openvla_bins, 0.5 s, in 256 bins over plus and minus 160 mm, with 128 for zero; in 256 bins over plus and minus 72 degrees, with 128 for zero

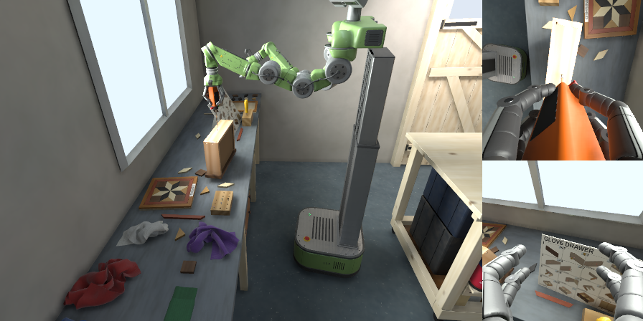R -21 -597 1913, -81 56 16, -18 -50 85, 100, tips 18 -58 147, 18 58 147, -18 58 146, -18 -58 147. L -139 -311 1509, 4 87 49, -99 -2 11, 17, tips 19 16 145, 18 -17 145, -18 -19 146, -18 19 145. Base. Camera 1729, -5 -86 -51

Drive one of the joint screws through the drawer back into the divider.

128 128 128 128 128 128 203 128 128 128 128 128 128 128 128 128 128 128 128 129 134 131 128 128 128 3 128 128 128 128 128 128 128 128 128 128 128 128 128 128 128
